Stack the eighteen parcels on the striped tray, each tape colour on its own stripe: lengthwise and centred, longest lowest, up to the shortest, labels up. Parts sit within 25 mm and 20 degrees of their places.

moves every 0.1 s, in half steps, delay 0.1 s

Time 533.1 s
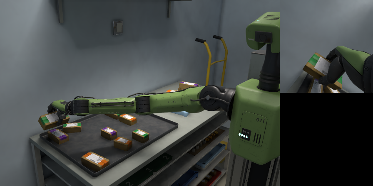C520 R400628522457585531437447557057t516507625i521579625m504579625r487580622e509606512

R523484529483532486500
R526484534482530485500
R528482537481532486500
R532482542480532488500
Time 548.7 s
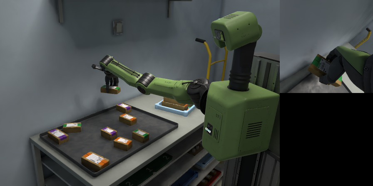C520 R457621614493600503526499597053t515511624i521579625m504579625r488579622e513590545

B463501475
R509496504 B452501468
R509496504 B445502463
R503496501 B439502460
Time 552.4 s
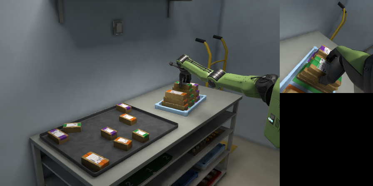C520 R580627663493600506553499585059t516508624i521582626m504581626r488581622e612591578

R497442490502494499500t499496500r500508500
R495454480496488493500i500505500
R494474473491484489500
R493490474492484486500
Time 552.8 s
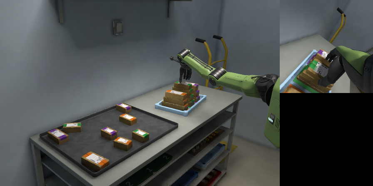C520 R579617661494600506549498587072t516503624i521590626m504590626r487590622e613590579

R495498478493488488500
R495500482495492491500
R498500488494494494500
R499500494
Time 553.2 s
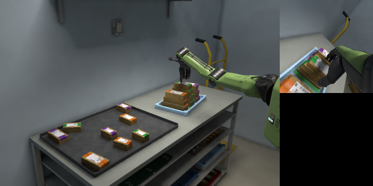C520 R578616656502600501541499591072t515503624i521590626m504590626r487591622e613590578

hold
R499500498
hold
B501500501
R500500500 B506500506
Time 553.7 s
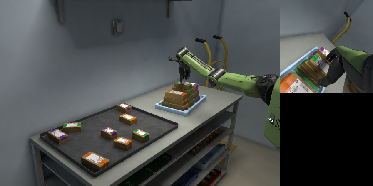C520 R578616655504600499539500592072t515503624i521590626m504590626r487591622e612590578

B516500515
B527500524
R489502497 B538501529
R494500497 B548501537
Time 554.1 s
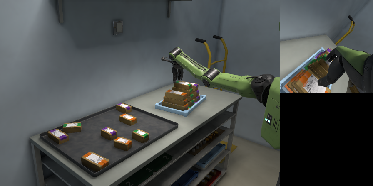C520 R561616650503600499534500594072t515503624i521590626m504590626r487591622e599590575

R496500497502498499500 B555501545
B561502552
R498500497 B565502559
R497498495500500500500 B567502562
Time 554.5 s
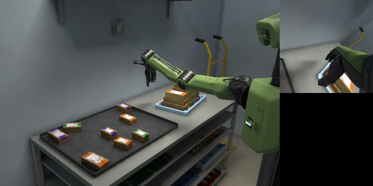C520 R512616630504600500519499598072t515503624i521590626m504590626r487591622e561591561

B567503563
B565503564
B561502559
B554502552
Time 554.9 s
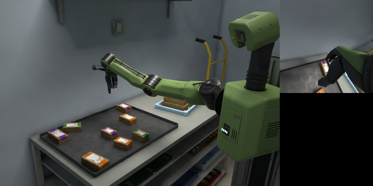C520 R460616599504600500502499600072t515503624i521590626m504590626r487591622e515591536

B546501546
R504498503 B537501537
B527500527
R504498503 B515500517
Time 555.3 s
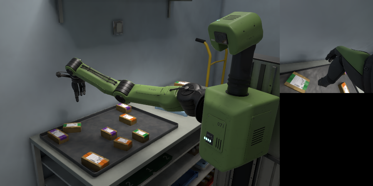C520 R416616562504600502487499599072t515503624i521590626m504590626r488591622e485591513

R506498506
R507496508
hold
hold
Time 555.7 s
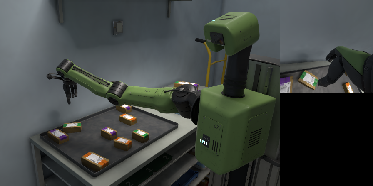C520 R411616556504600501484499599072t515503624i521590626m504590626r488591622e480591508

hold
hold
hold
R502500499
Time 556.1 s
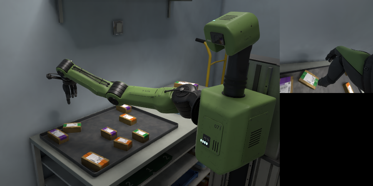C520 R410616555504600501484499599072t515503624i521590626m504590626r488591622e480590508

hold
hold
R500522496501500497500t500502500i500499500m500498500r500499500
R499548494501500493500t500504500m500499500
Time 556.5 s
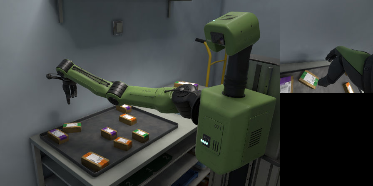C520 R410616555504600501484499599072t515503624i521590626m504590626r488591622e480591508

R496572493500500491500t500509500i500496500m500497499
R496584493501500493500t500502500i500499500m500499500r500499500
R498586492501500493500t499498500
R499582494m500501500
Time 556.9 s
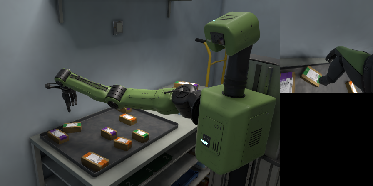C520 R409630554510600501484500599064t516509624i521588626m504588625r488590622e479595505

R498572497501500497500
R501566497t500499500
R502556499
R500548500
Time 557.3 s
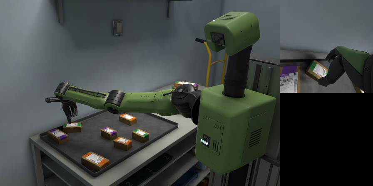C520 R409646553512599502484500599069t515505625i521589626m504589625r488589622e478599502

R500540500501500502500
R500532500
R500524500499500503500
R500516500
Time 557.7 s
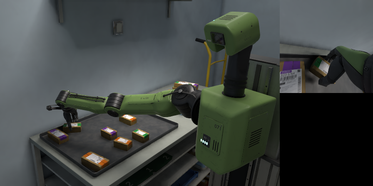C520 R410655553512599502484500599069t515505625i521589626m504589625r488589622e478602501

hold
hold
hold
Rt500504500i500496500m500495500r500495500
hold
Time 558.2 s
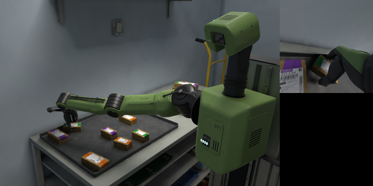C520 R409657553511599502484500599069t515505625i521589626m504589625r488589622e478602500

Rt500504500i500496500m500495500r500495500
Rt500504500i500496500m500495500r500495500
Rt500504500i500496500m500495500r500495500
Rt500504500i500496500m500495500r500495500
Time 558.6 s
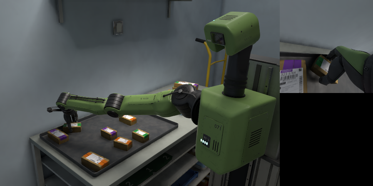C520 R409657553511599502484500599058t515510625i521583626m504582625r488582622e478602500

Rt500504500i500495500m500495500r500495500
Rt500499500i500495500m499500500r500495500
Ri500495500r500499500
Rt500503500i500499500m500499500r500499500
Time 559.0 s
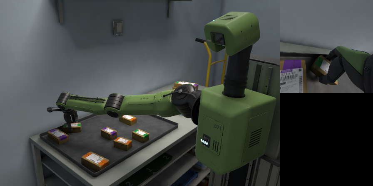C520 R409657553511599502484500599053t515510625i521578626m504579625r488577622e478602500

Rt500511499i500497499m500497499r500499500
Rt501518498i500494499m500495499r500498499
R500492500t501517498i500492499m500495499r500497499
R500478500501500497500t500517498i500490499m500494499
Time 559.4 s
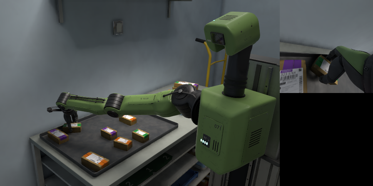C520 R409657553511599502484500599050t516513624i521578625m504578625r487577622e478602500

R500454500
R502432499
R510420510499504498500t500517498
R524420530499508498500
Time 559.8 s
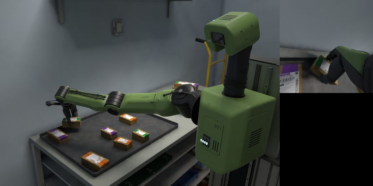C520 R410647553512599502484500599049t516513624i521577625m504577625r487577621e478600502

R540426551499512498500
R549436564498516497500
R558444571499518498500
R558450571499516498500
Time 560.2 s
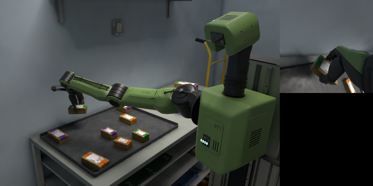C520 R418632565514599500494501600049t516513624i521577625m504577625r487577621e480593508

R559452573502514499500
R559452573503514501500
R557452569502514503500
R551458563502512503500
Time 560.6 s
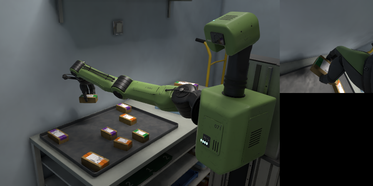C520 R431622580514599499505501600049t516513624i521577625m504577625r487577621e485586515

R545464555505510504500
R536470544504508503500
R529476532502504503500
R522482522501504502500
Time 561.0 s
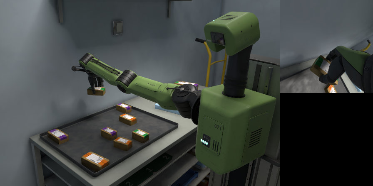C520 R440615591511599500512499599049t516513624i521577626m504577625r487577621e490580520

R513490516
R506496506
hold
hold
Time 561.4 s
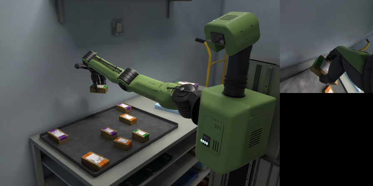C520 R442613593510600500513499599049t516513624i521577626m504577625r487577621e491579522

hold
Rt499517498i499491499
hold
R499500498
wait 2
R500498500
hold
B493500494
